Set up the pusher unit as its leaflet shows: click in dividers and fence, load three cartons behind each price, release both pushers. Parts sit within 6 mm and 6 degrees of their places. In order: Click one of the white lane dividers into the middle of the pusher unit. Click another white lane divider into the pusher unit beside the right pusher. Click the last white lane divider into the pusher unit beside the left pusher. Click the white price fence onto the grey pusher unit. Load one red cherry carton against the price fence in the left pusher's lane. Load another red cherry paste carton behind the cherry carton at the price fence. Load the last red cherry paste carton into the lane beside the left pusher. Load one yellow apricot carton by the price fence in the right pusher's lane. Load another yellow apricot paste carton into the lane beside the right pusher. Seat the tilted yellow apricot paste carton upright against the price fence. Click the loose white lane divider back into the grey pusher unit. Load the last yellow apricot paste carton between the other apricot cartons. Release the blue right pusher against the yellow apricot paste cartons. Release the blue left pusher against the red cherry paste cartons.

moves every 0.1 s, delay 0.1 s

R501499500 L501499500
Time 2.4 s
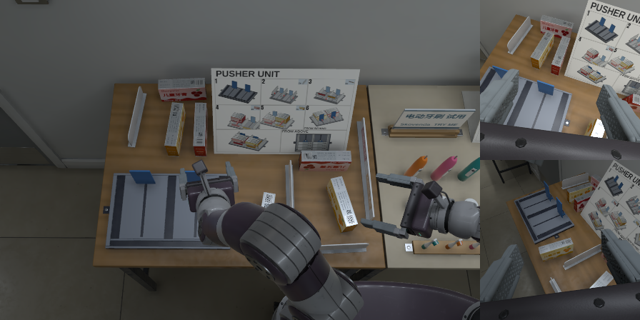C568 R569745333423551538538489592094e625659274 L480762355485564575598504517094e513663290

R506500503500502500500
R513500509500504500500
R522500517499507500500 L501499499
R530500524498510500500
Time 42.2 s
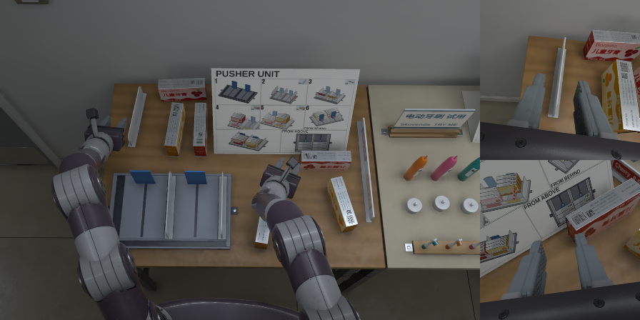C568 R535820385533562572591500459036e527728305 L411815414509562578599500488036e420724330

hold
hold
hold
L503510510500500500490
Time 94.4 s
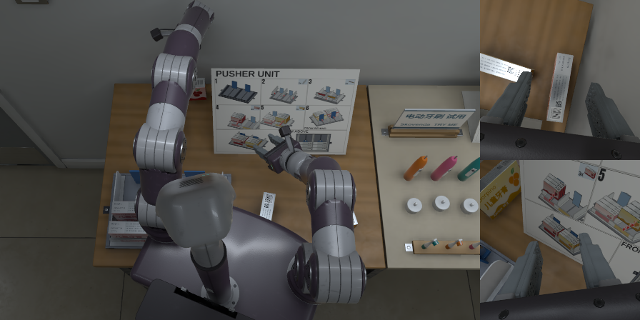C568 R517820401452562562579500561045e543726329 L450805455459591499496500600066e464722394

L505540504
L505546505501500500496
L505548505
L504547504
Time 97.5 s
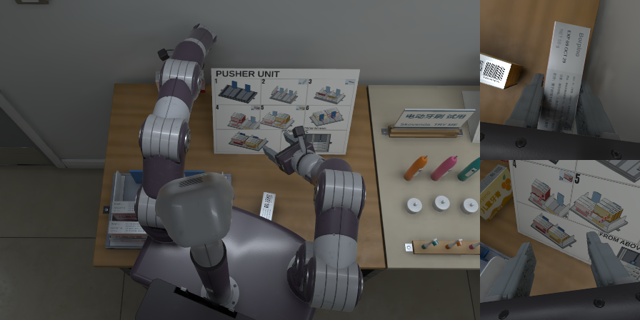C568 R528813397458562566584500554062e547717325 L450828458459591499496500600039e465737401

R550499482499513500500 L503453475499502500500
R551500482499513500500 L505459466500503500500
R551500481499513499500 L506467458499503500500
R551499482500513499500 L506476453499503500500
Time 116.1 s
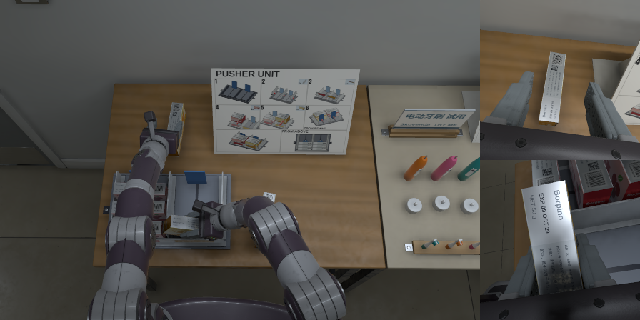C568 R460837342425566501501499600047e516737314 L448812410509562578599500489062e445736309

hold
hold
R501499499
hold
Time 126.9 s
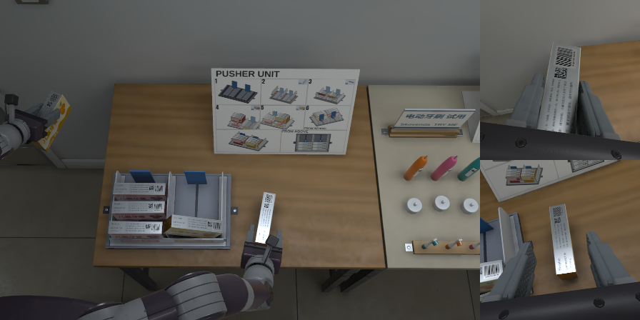C568 R517814332515562577598500481062e479717277 L369803415529561573593501462039e346723319

L546500467500518500500
L547500467500518500500
L546500467499517499500
L546500467499517499500
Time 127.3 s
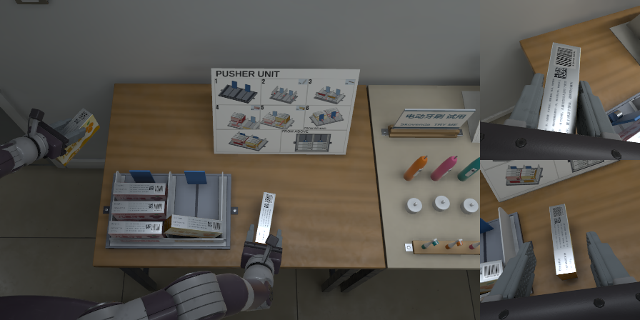C568 R517814333515562577598500481062e479717277 L390803401547561563580501440039e351720315

L546500467500517500500
L545499466500518500500
L545499466500518499500
L544500466500517499500
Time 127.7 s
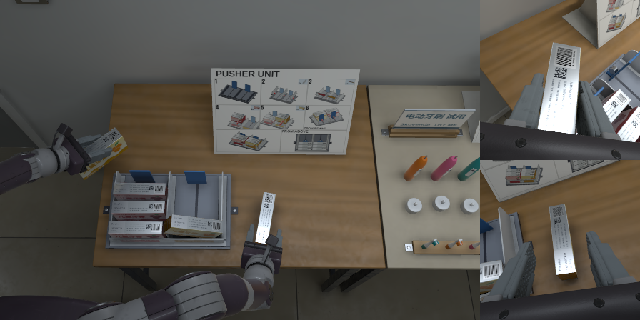C568 R517814333515562577598500481062e479717277 L410803387561562550562501422039e357718312

L544500466499517500500
L544499466499517500500
L544500465500517500500
L544501465500517499500
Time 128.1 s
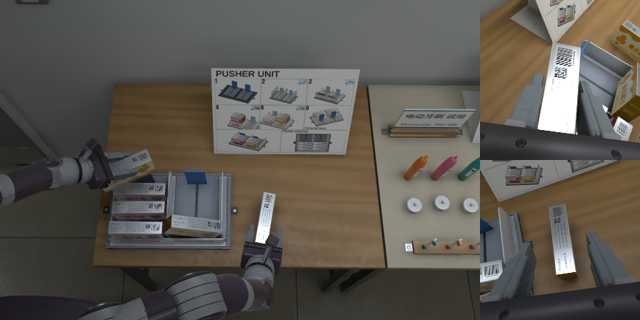C568 R517814333515562577598500481062e479717277 L430803373572562532541500409039e364718311

L543502466500517499500
L542505467500517500500
L541509467500516500500
L535513471500514499500
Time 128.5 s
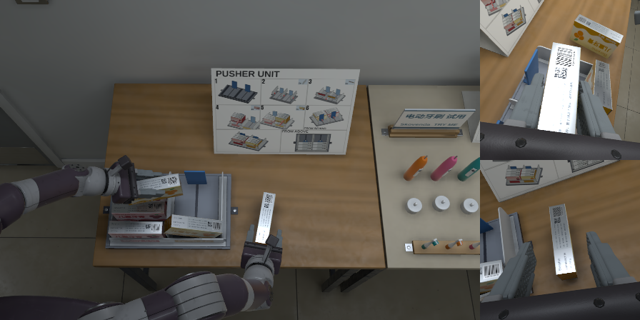C568 R517814333515562577598500481062e479717277 L449804359577562513517500401039e374720311

L527517476500511499500
L516518485500507499500
L507516492500504500500
L502509496
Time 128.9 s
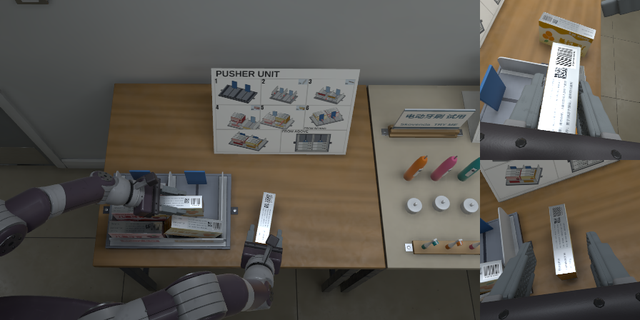C568 R517814333515562577598500481062e479717277 L462811349579561500500500400039e382728313

hold
hold
hold
L510502505500500501500
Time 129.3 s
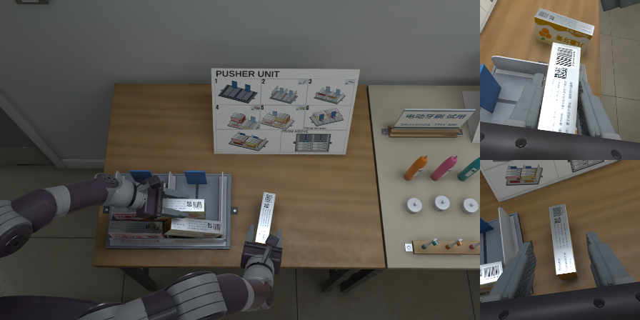C568 R517814333515562577598500481062e479717277 L463814348579562499499500400039e383730313

L521505511
L521504510501499501500
L515504507501499502500
L508510503501499502500
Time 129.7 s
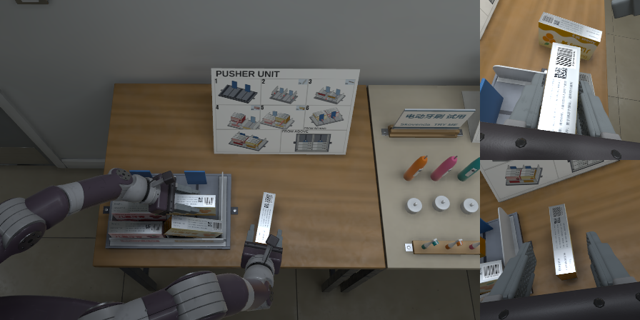C568 R517814333515562577598500481062e479717277 L471816352577563499499500400039e387734315

L503516501501500502500
L500517499500500502500
L501513499500500502500
L502509499
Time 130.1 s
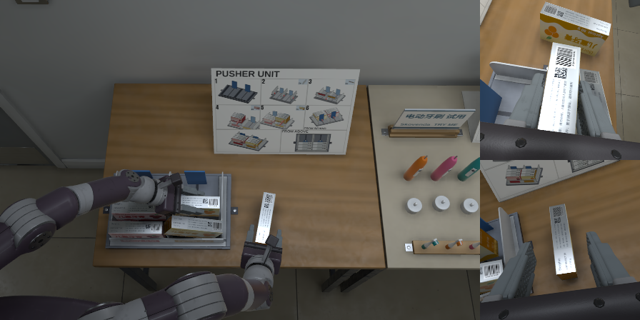C568 R517814333515562577598500481062e479717277 L473823353575566499499500400039e391739317

L502508499500500499500
L498514499500500497500
L495521500500499495500
L495524500500499495500
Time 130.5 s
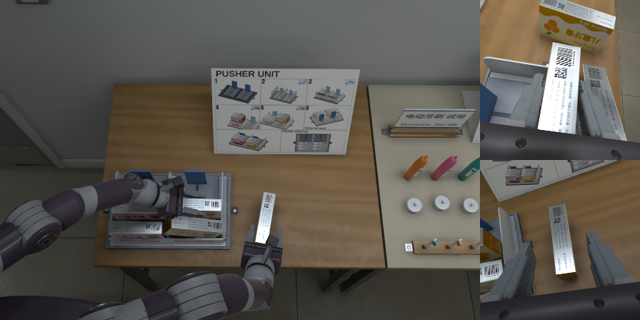C568 R517814332515562577598500481062e479717277 L474828353577564499499500400039e392744318

L494533498
L500523500503500498500
L502520500
hold
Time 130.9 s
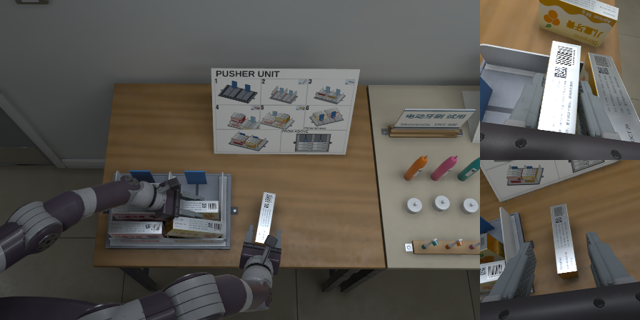C568 R517813332515561578598500481062e480717277 L471834353578562497498498400039e391750319

L503518500
hold
hold
L503506500504499498500
L503497501
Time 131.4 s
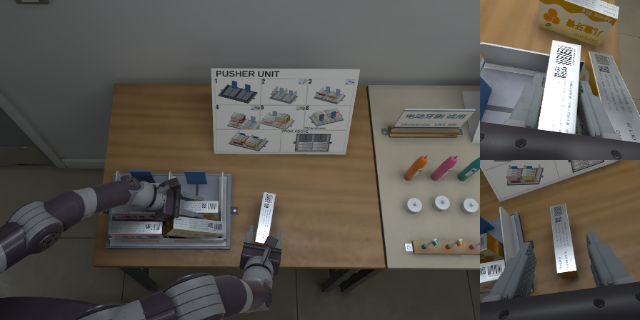C568 R517813332515561578598500481062e480717277 L471834353578563497498497400039e391751320

L504491507
L500487514
L497494521
L498498527
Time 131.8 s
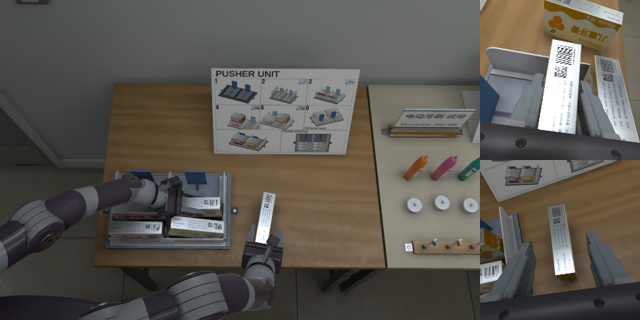C568 R518814333515562577598500481062e479717277 L473832356579562500499501400039e390750320

L499504525
L499508519
L499510510
L498510503
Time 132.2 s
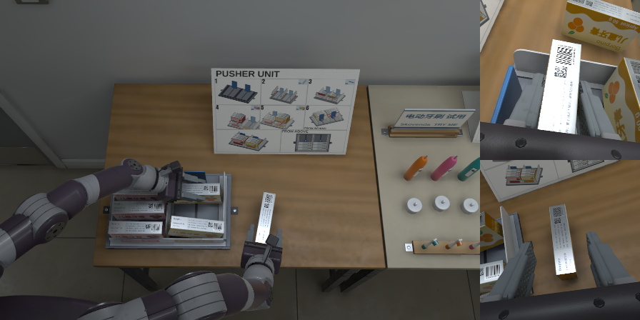C568 R517814333515562577598500481062e479717277 L472834367579562499499500400039e390757326

L498508500
L499506499
hold
hold
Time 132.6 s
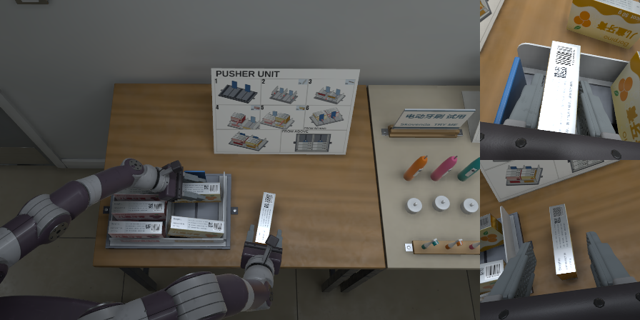C568 R517814332515562577598500481062e479717277 L472838368579562500499501400039e390761326

L499501499500500500510
L499501499500500500506
hold
hold
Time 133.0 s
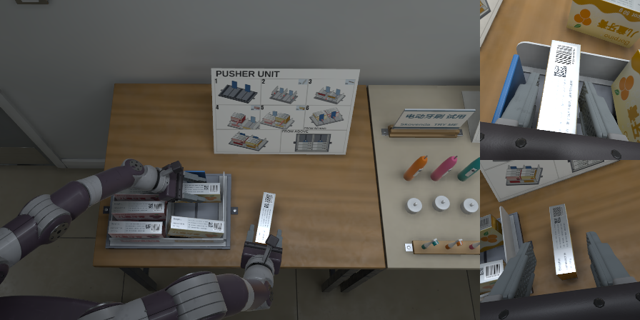C568 R517814333515562577598500481062e479717277 L472839368579562500499500400045e390761326

hold
hold
L499491499
L499482499
L499472497
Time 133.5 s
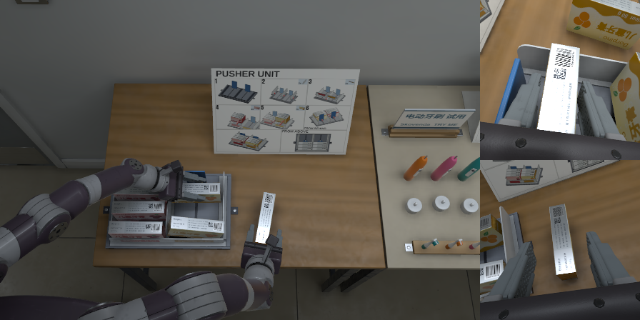C568 R517814333515562577598500481062e479717277 L472836368579562500499501400045e390760326

L499466493500500501500
L500466484500500504500
L500471473500500506500
L500483462500500508500
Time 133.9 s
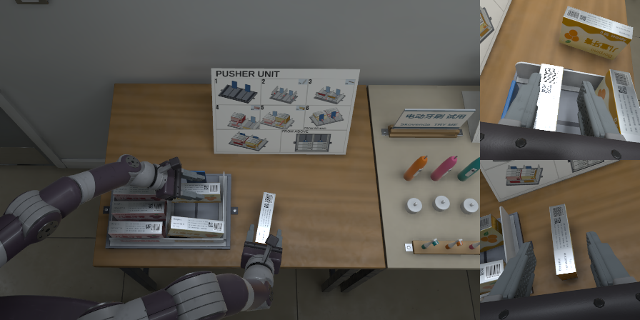C568 R517814333515562577598500481062e479717277 L473823363577564500500501400045e390746323

L500495456499500510500
L500500458499501510500
L500501463500501509500
L500501472500500507500
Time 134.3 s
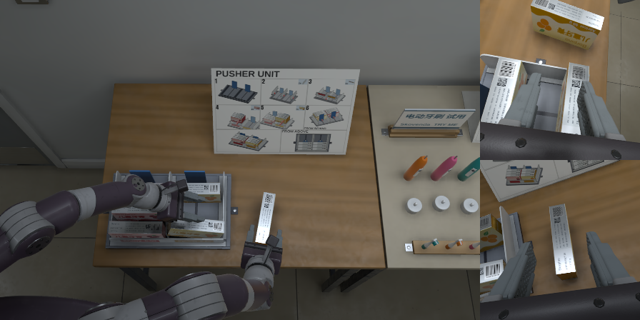C568 R517814332515562577598500481062e479717277 L473820346567574500500501400045e393733314

L499500480500500505500
L499499489
L499499496
hold
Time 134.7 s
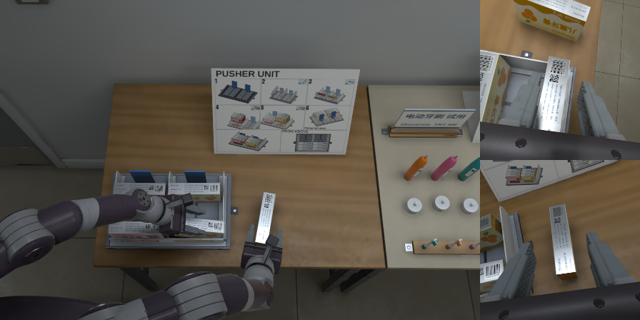C568 R517814333515562577598500481062e479717277 L473821339563578500500501400045e395728309

hold
hold
hold
L500510499499500500511
L502521500
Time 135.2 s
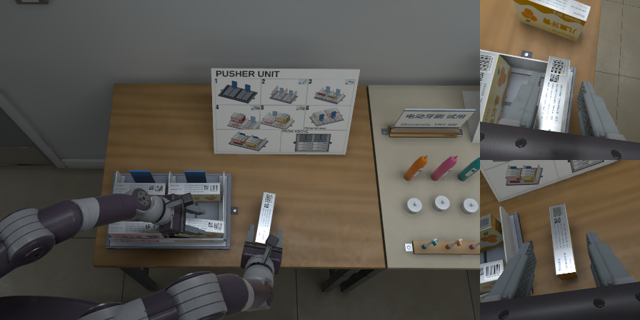C568 R517814333515562577598500481062e479717277 L473821339563578500499500400045e395729309

L503525501
L502524501500499500500
L501518501
L501511500
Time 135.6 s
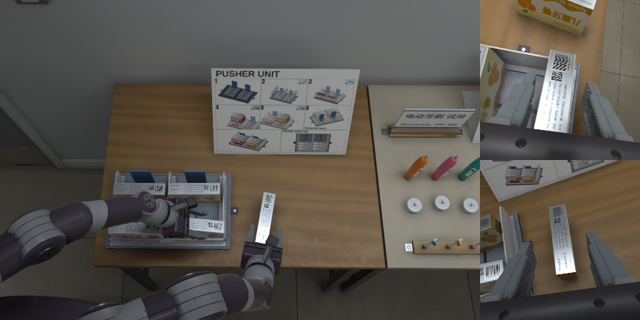C568 R517814333515562577598500481062e479717277 L474831339562578499500499400056e398737311

L500505499
hold
hold
L499499500500500500496
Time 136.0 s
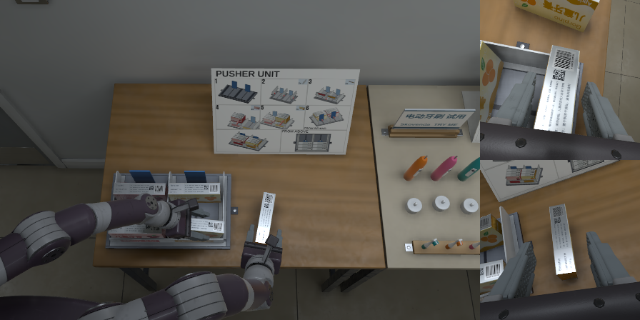C568 R517814333515562577598500481062e479717277 L475835340562578500500499400056e399741311

hold
L498499499500500500496
hold
L499498499500500500496
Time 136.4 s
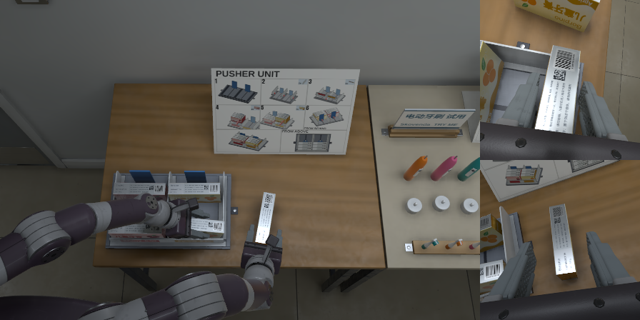C568 R517814333515562577598500481062e479717277 L475835340562578499500499400048e399741311

hold
L499499499500500500496
hold
L499499499500500500496
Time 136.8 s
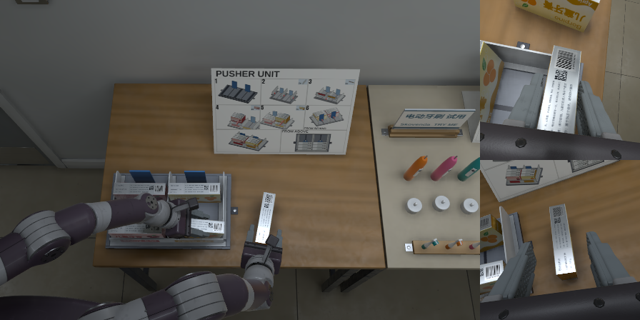C568 R517814333515562577598500481062e479717277 L475834340562579499500499400041e399740311

hold
L499499499501500500496
L499499499501500500505
hold
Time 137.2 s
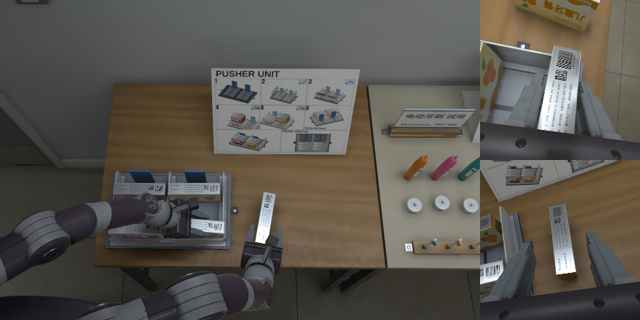C568 R517814333515562577598500481062e479717277 L475834340562579500500499400040e399740311

hold
L499499499500500499500
L497495500500501495500
L496490500500502491500
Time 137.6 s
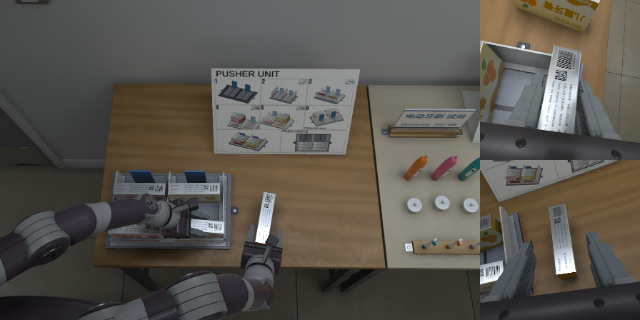C568 R517814333515562577598500481062e479717277 L475834340563578500500499400039e399740311

L495487499500501489500
L494487498499500487500
L493489499499500487500
L494492499500501489500
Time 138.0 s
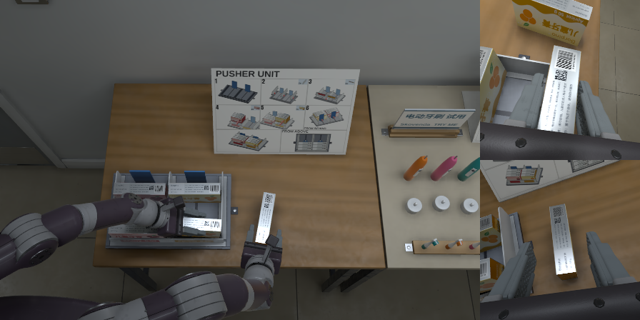C568 R517814333515562577598500481062e479717277 L473829340576565499499499400039e392742310

L497495499500501493500
L499498499500500498500
hold
hold
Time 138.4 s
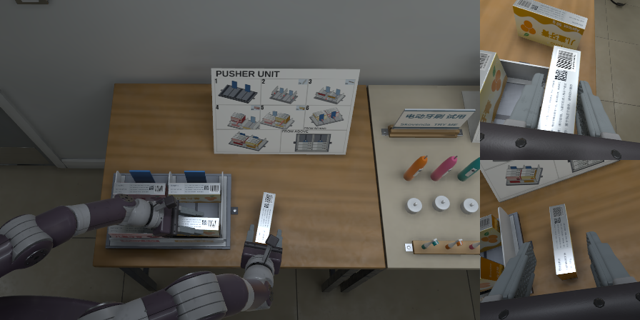C568 R517814333515562577598500481062e479717277 L472828340581559499499499400039e389744310

L498505500500499499500
L498513500
L498518498500499499500
L498518497
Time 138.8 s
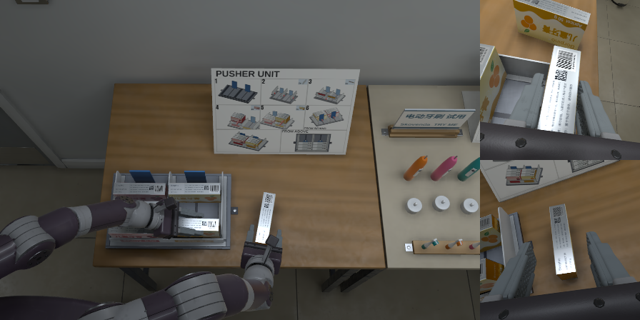C568 R517814333515562577598500481062e479717277 L472832340581558499500499400039e389746310

L498513497500500499500
L499508497
hold
hold
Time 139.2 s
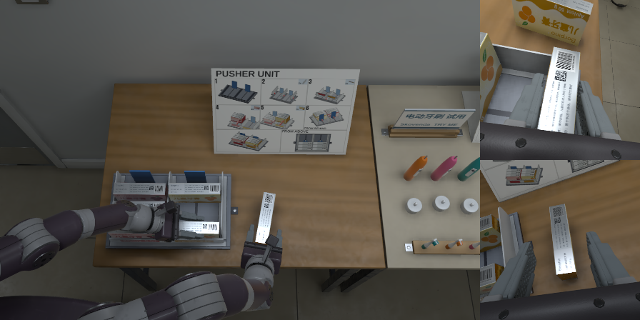C568 R517814333515562577598500481062e479717277 L472837339582557499500499400039e389751310

hold
L498503498500500500510
L498503498500500500506
hold
hold
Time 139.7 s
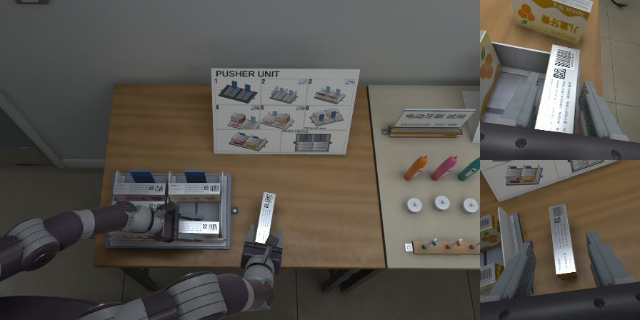C568 R517814333515562577598500481062e479717277 L472838339582558499500499400046e389752310

hold
hold
R492499505497499500496 L499490500
R485500512494498501500 L497479500500499500500
R477501520490496502496 L488471502500497500500
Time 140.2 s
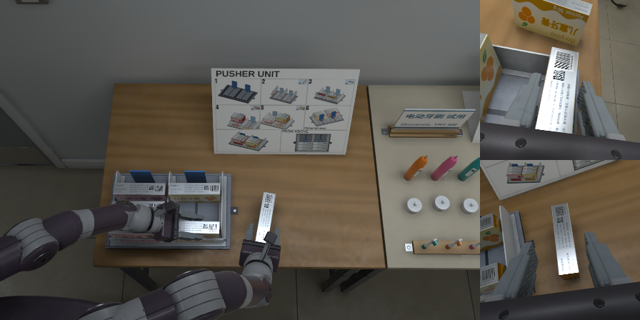C568 R515814334514564576598500482058e478716278 L472835339582557500500499400045e389751310

R471501525487495502500 L478468505500495500500
R465502529485494502496 L465472510500491500500
R463502532484494501500 L454479513500488500500
R462503533483494501496 L449487514500487501500
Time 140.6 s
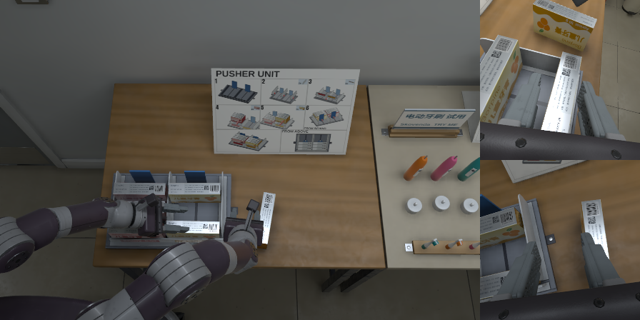C568 R502815347506579562599500490050e472711288 L460822343581557509511500401045e382738307

R464506531484494501500 L447493514499487501500
R472516524487495501496e496497523 L446497515499486501500e476484497
R481525516491496501500e496509514 L445499515500486501500e479484501
R490524508496498500496 L445500515500486501500e480486503
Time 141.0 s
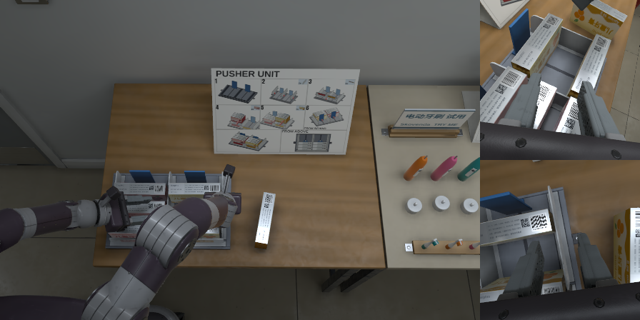C568 R489821360501590543600500498042e467709304 L436820349577558525532499405045e369729304

R495518502499500500500 L445500515500485501500e480489502
R498509499500500500496 L444500514500485501500e480489504
L444500515500486501500
R500499499501500500496 L444500516500486501500
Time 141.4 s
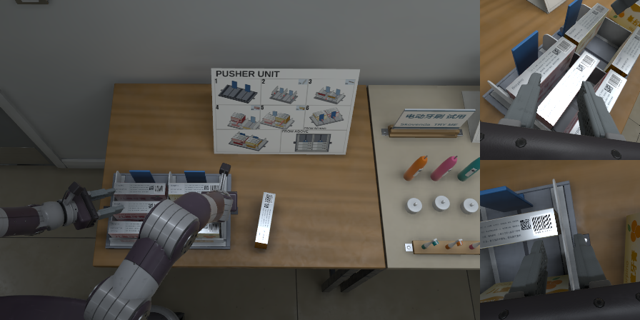C568 R487828362501591540600499499034e466716308 L412820356569559541551499414045e360724305

L443501515499485501500
R499498499500500500496 L443501514499485501500
L443500514500485501500
L443500515500485501500
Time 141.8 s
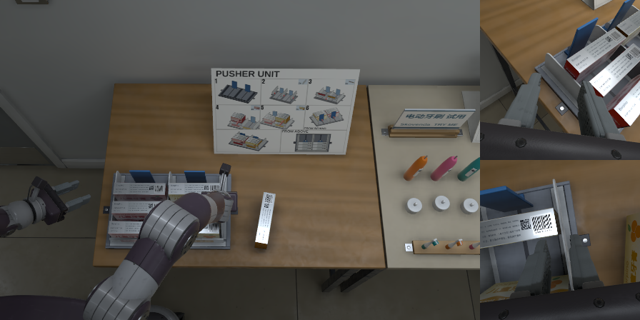C568 R487828362501591541600500499026e467716308 L387820363559560554568499427045e349722305

L442500515500485501500
L442500514500485501500
L443500513500485501500
L448500512499486501500
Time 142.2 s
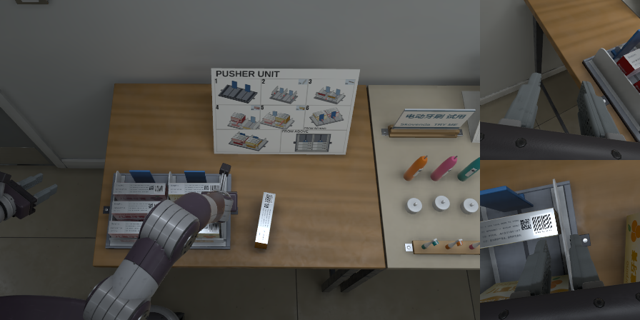C568 R487828362501591541600500499026e467716308 L363820369546560565582499443045e339721305

L455499511499488501500
L466499508500491501500
L476499505500493501500
L487499502
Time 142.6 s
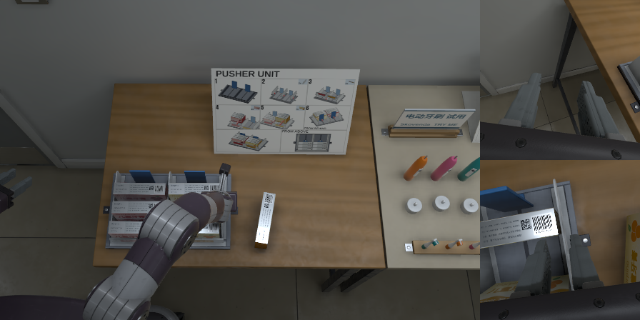C568 R487828362501591541600500499026e467716308 L346820373535561571590499456045e332721306

hold
hold
hold
R501505498496500500500
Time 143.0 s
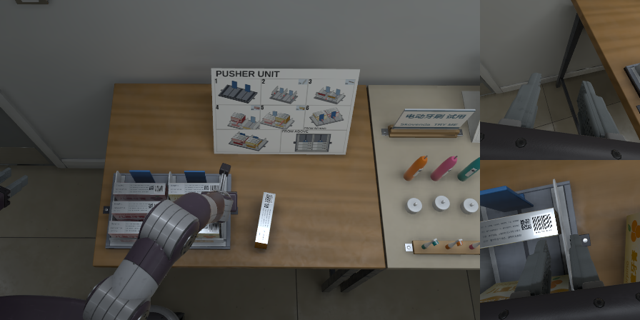C568 R487828362501591541600500499026e467716308 L344820374533562572591500458045e331721306

R501511496492500499500
R501517496490500499500 L500500500
R502520496490500499500
R501526496493500499500
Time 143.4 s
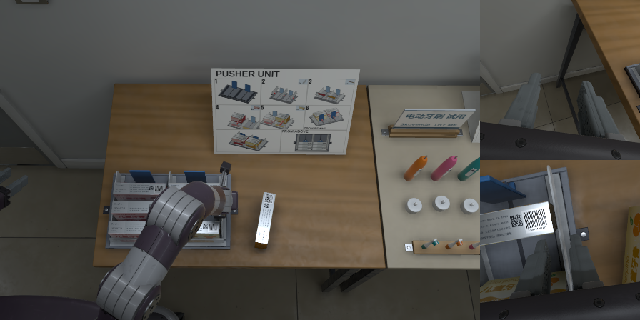C568 R488834361501596529600499499026e469717315 L344820374533562572591500459045e331721306

R501528498
R500522498
R500514499
R500506500
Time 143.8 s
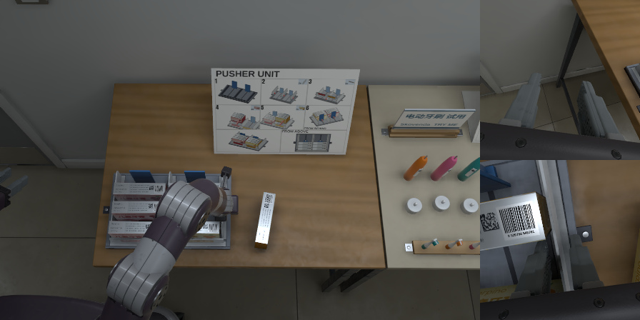C568 R488845360502597525600498499026e472726321 L344820374533562572591500459045e331721306

R500501499
hold
hold
R500499500500500500474
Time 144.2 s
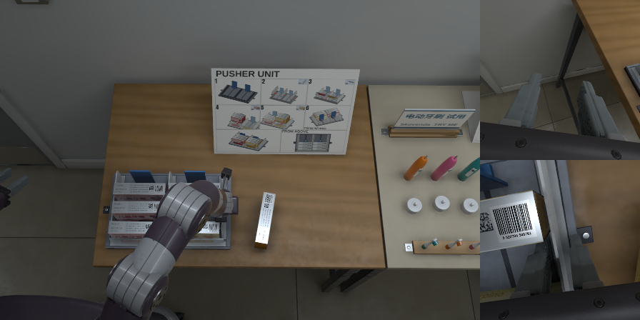C568 R488846360502597525600498499026e472728321 L344820374533562572591500459045e331721306

hold
R499499499
hold
hold
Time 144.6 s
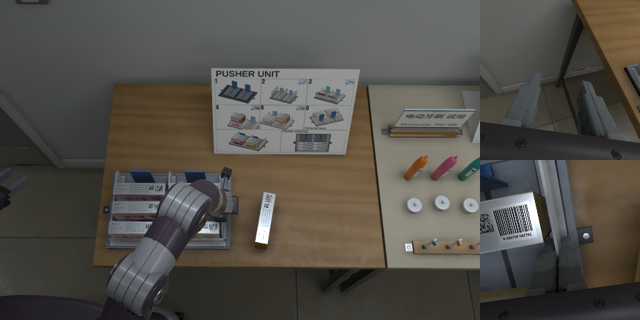C568 R488846360502597525600498499007e472728321 L344820374533562572591500459045e331721306

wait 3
R500499499
R500501499
R500504499
R500506499
R500507499
